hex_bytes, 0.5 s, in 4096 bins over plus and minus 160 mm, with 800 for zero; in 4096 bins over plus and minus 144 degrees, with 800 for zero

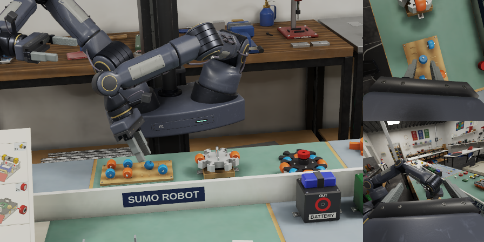R -350 378 1547, 96 7 -28, -29 10 -95, 110. L -143 663 1445, 39 91 -12, -28 0 -96, 35. Base. Camera 717, -2 37 93, 100 5 0

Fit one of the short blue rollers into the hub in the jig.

8008008008008008000007FA7F38678038007FFAE8800800800
